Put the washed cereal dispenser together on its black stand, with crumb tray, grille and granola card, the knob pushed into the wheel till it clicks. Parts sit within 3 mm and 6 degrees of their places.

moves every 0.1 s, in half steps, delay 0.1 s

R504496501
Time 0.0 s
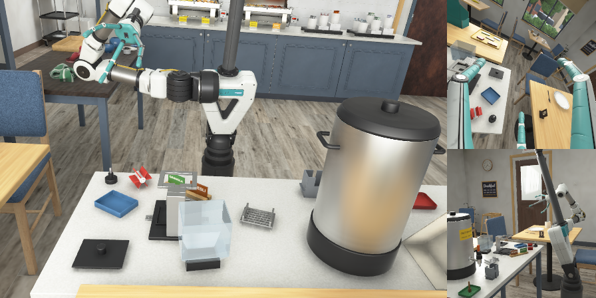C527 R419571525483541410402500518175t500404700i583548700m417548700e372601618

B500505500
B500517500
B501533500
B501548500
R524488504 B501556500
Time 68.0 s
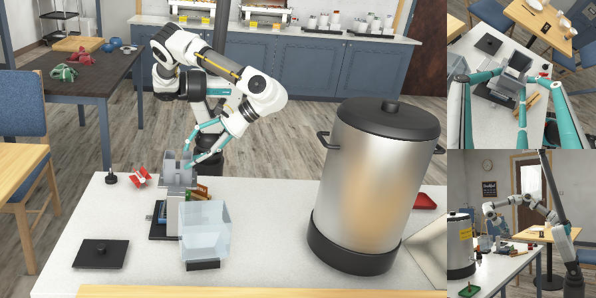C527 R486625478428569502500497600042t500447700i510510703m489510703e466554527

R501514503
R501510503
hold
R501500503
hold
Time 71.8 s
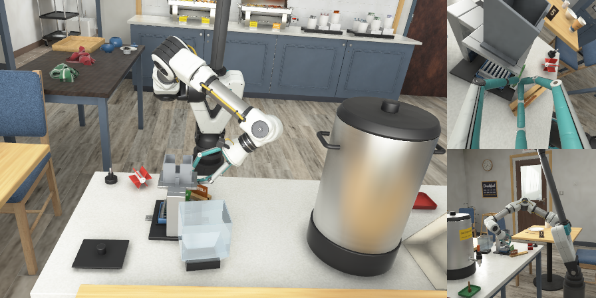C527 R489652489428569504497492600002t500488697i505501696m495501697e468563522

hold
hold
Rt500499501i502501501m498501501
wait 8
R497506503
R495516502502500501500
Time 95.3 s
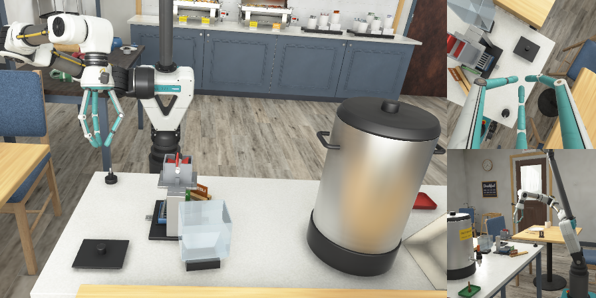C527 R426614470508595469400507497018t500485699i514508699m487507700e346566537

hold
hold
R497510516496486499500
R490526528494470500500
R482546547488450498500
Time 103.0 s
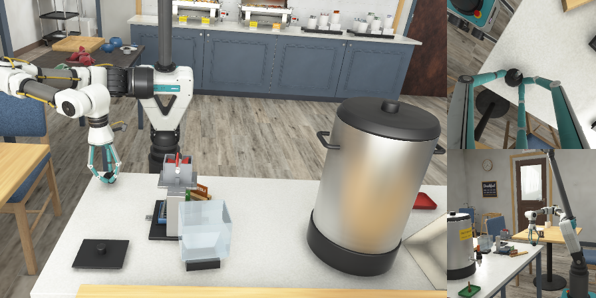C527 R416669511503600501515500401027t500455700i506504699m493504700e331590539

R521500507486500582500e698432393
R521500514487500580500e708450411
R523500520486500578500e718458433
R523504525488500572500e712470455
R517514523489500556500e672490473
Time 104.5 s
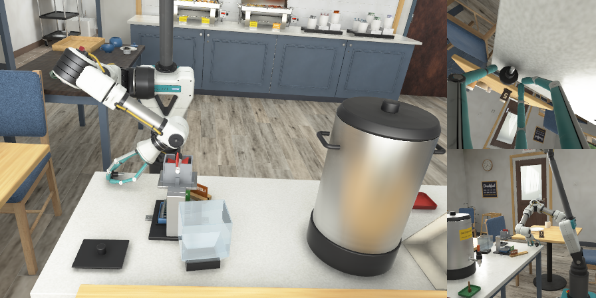C527 R417671515424564489514500401044t500429699i505504700m492504699e399574512

Rt500505501i502500500
hold
Rt500504500m500499500
hold
hold
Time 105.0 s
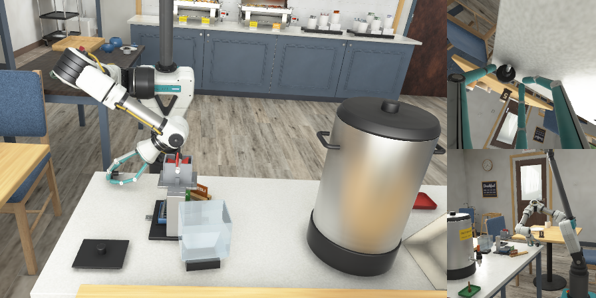C527 R417671515424565489515500401045t500430699i507504699m492505699e399574512

hold
hold
R501494492502500488500
R498492480503500472500
R492488480506500451500
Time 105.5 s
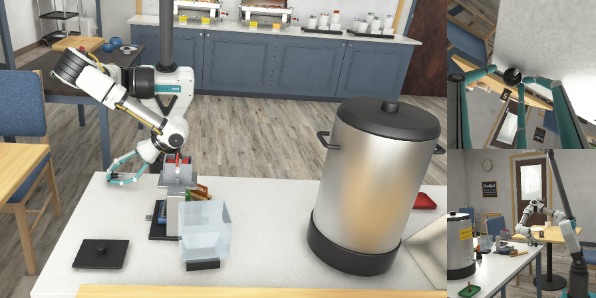C527 R417671515425566489515500401044t500431699i507504699m492504699e398574512

R485486488509500437500
R480486497512500428500
R479488499512500424500e280534580
R479492499512500422500
R480492497512500422500
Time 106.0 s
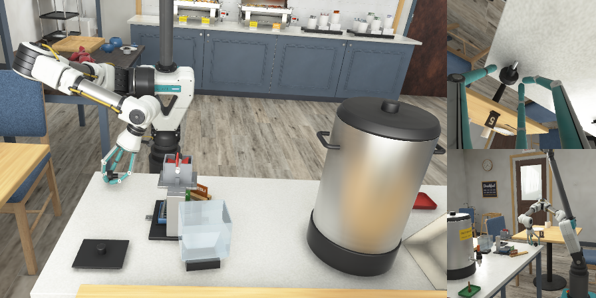C527 R416670512462592495514500401044t500431699i507504699m492504699e360575522

R480496497512500422500
R480498497512500422500
R481502500512500422500
R481502500512500422500
R482506498512500424500
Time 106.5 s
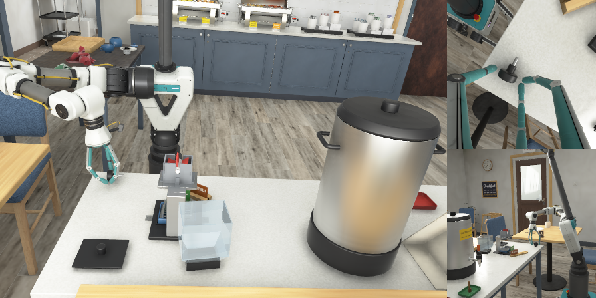C527 R416671512520598504515501401044t500431699i507504699m492504699e322595549

R484508499511500425500
R486508497508500439500
R490506499506502453500
R496502499502502471500
hold
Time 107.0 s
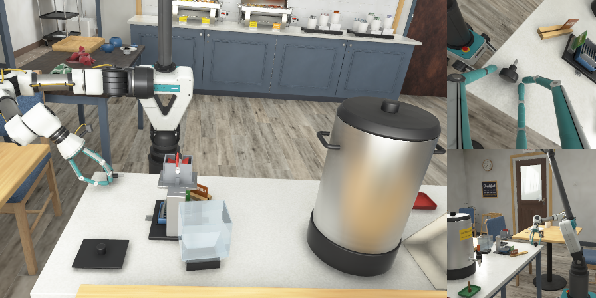C527 R415671512565576510515500401044t500431699i507504699m492504699e310610572

R501498503500500494500
hold
hold
hold
hold
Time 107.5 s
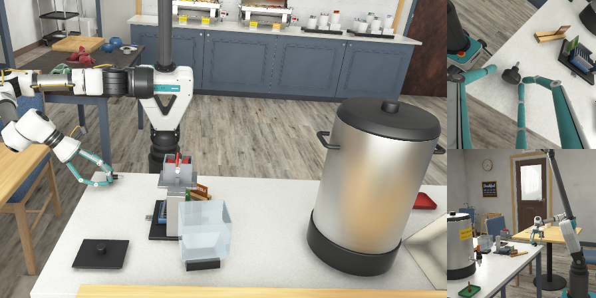C527 R415671512570571510514500401044t500431699i507504699m493504699e309611575

Rt500509500i498499500m502499500
Rt500526500
Rt500525500
Rt500519500
Rt500518500
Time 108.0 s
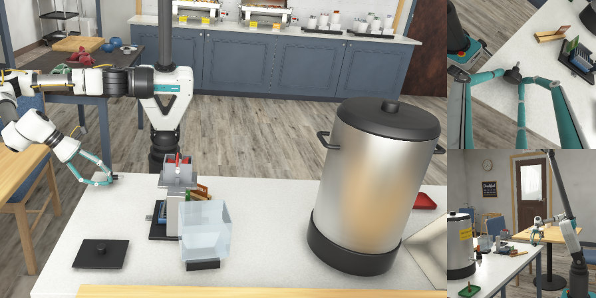C527 R415671512570571510514500401029t500452699i506504700m494504699e309611575

Rt500520499i499496500m502496500
Ri498492499m502492499
Ri498487498m503486498
Ri497482496m503481496
Ri496478494m504478495
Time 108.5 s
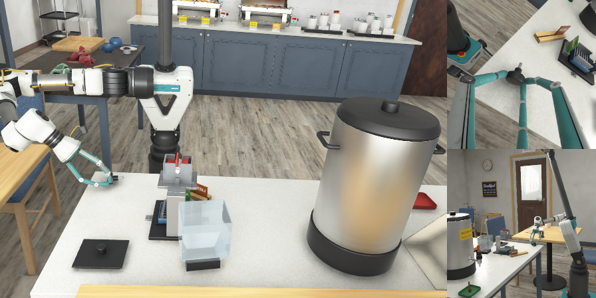C527 R415671512570571510514500401029t500458701i507508701m494508701e309611575

hold
hold
hold
R503476503
R508454501500502500500
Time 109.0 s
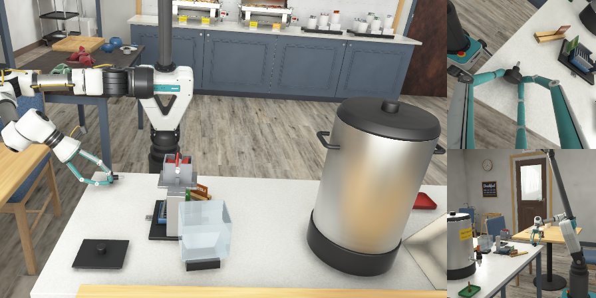C527 R415671512570571510514500401028t500452701i507501700m495502700e309611575

R531428490500512500500
R558418478500524500500
R590412467500536500500e513470456
R607410461500544500500
R614408459500550500500
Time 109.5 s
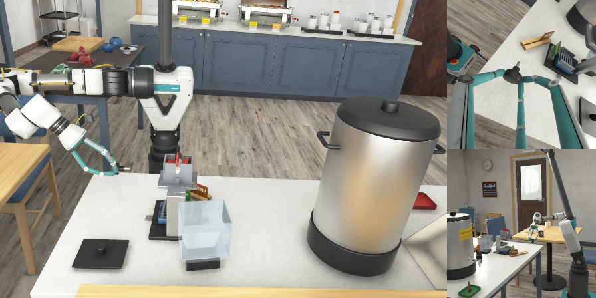C527 R423658508570571502503500400028t500451701i507501700m495501700e310609571

R616408460500552500500
R617408460498552499500
R619408461499552497500
R622410464499556497500e586378417
R621412470499562497500e608352427
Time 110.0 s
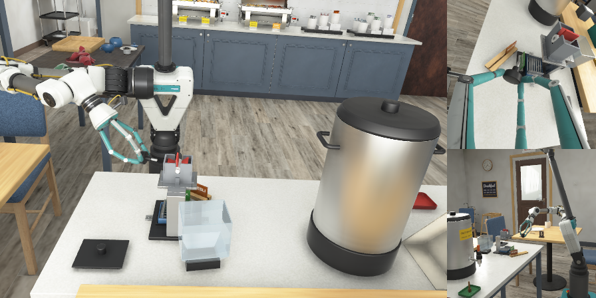C527 R448638496566571476466500406028t500451701i507501700m495501700e321593552

R612424484498570499500
R597440495500574500500e639350453
R574462507498578499500e643378459
R557482513499578497500e644414457
R539500522499578497500e647426466
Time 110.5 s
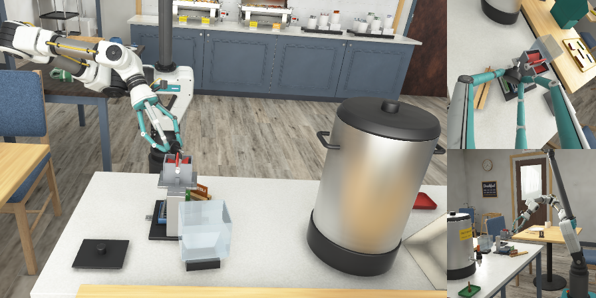C527 R469624490546571447425499434028t500451701i507501700m495501700e349560539

R526514530499578497500e653434475
R515522535498574499500e649456473
R511526536498566499500e638478474
R507524517500548500500
R504516499500530500500
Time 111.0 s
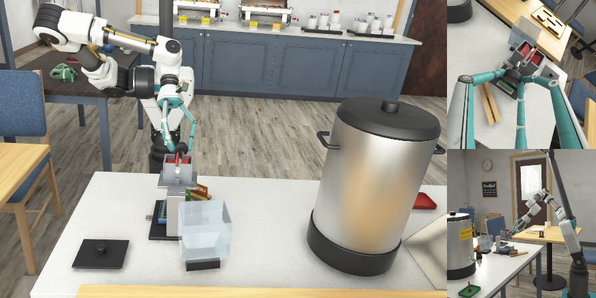C527 R472627495512571430401500484028t500451701i507501700m495501700e381548532

R501506492500516500500
R500502494
R501500496
hold
hold
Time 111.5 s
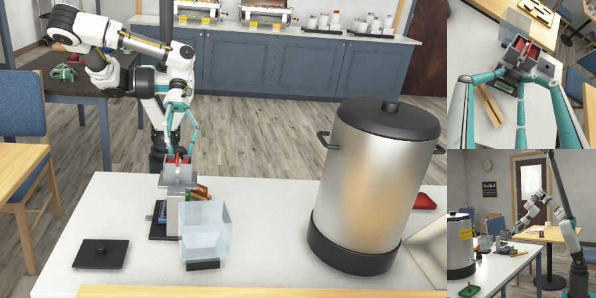C527 R472629494501571429400500498028t500451701i507501700m495501700e389547530

hold
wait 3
R501498503499504496500
R501500503498506489500
R501502503497508484500
R499502502497508484500
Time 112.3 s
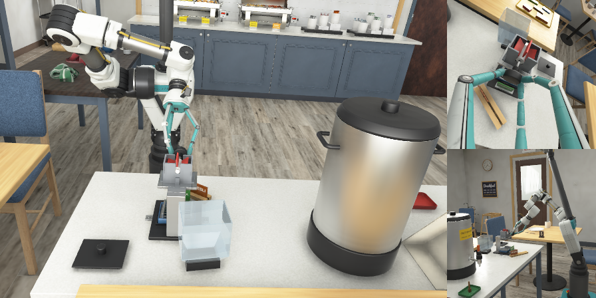C527 R472629493503570429400504500028t500451701i507501700m495501700e389547530

R500500500499506489500
hold
R503498499
R503498499
R501498496
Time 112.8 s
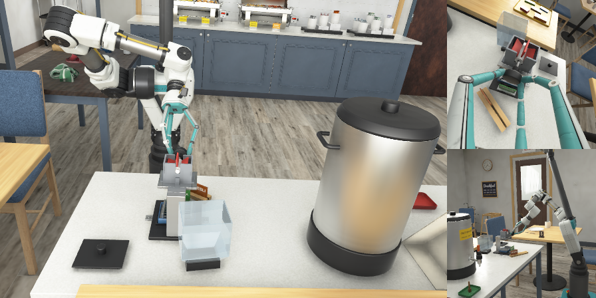C527 R472630493505570428401510503028t500451701i507501700m495501700e387548530

R503498492
R501498490
R502498488
R503498486
R503496486
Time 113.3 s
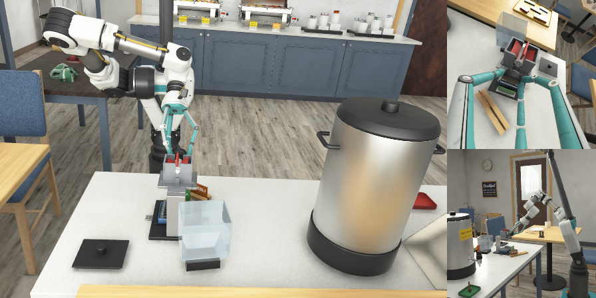C527 R472630491505570428401510503028t500451701i507501700m495501700e387549529

R503496484498500499500
R503496484
R502498488
R503498492
R502498494
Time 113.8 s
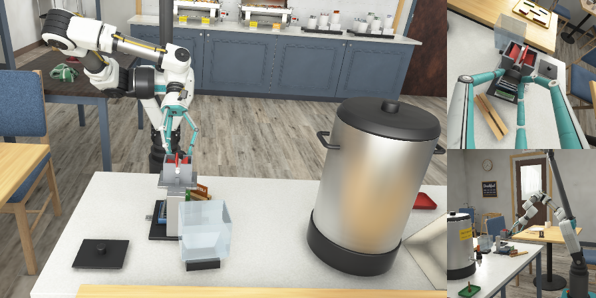C527 R472630487505569428401510503028t500451701i507501700m494501700e386550528

R502498494
hold
hold
R503500499
R501500503
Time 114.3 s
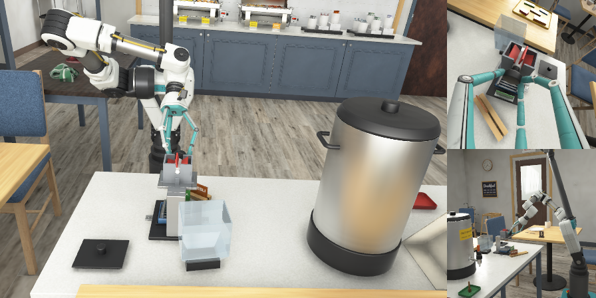C527 R472629487505569428401510503028t500451701i507501699m494501700e385551528

R502500507
R501500509
R501498509
hold
R502496507
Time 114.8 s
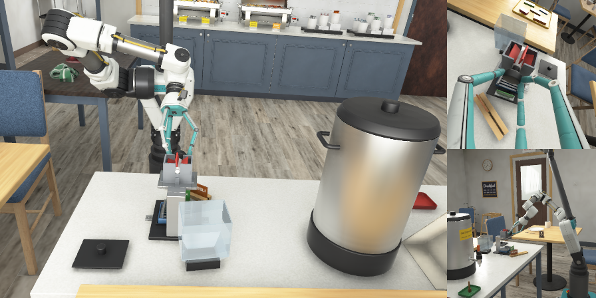C527 R472630488505569428401510503028t500451701i507500700m495501700e386550528

hold
hold
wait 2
R498502499500498487500
R497506497500496475500e439526494
R493508495502496463500
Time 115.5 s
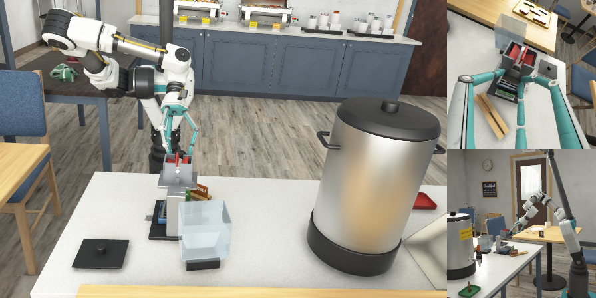C527 R473630488506569428401512503028t500451701i507501700m495501700e385551528

R494508498501496460500
R496508501502498463500
R497508501501500466500e437538497
R499506502500500475500e456528500
R501504503501500485500
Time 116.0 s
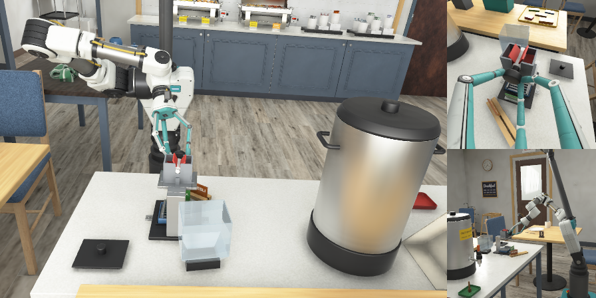C527 R472632487526565429408538501028t500451701i507500699m495501700e369558527

R501500503500500494500
hold
hold
hold
Rt500474498i504502500m496502500
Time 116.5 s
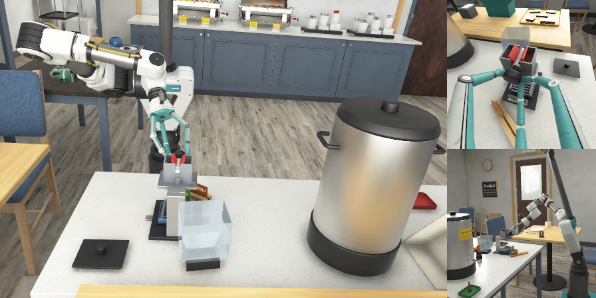C527 R472632487531563429410545501028t500451701i507500700m495501700e366560528

Ri505503500m495503500
Rt500474498i507506501m494506501
Rt500491499i502503501m498504501
Rt500505500i497501500m502501500
Rt500511500i495500499
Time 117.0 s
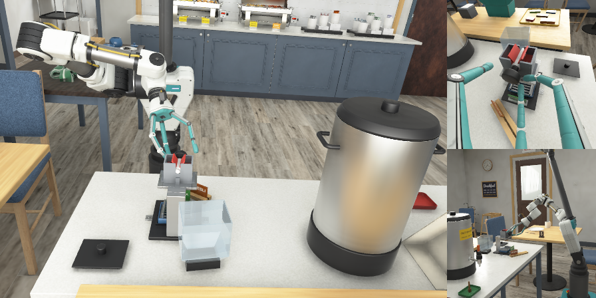C527 R472632487530563429410544501055t500422699i512504700m489505701e366560527

Rt500510500
Rt500505500i498500500
Rm501500499
Rt500501500
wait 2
R499478508
R497456514
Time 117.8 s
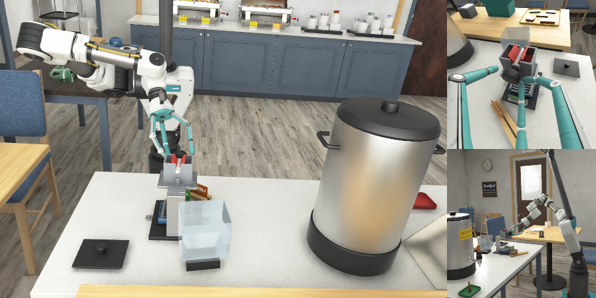C527 R472632487530563429410544501042t500435699i508504700m493504699e366560528

R497426516
R497410514e474476531
R499412508e477478530
R501426504e483482524
R501454503
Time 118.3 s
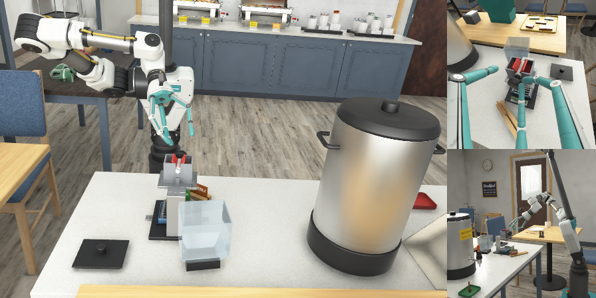C527 R472617489530563429410544501042t500435699i508504700m493504699e363555533

hold
hold
hold
hold
hold
B504499500
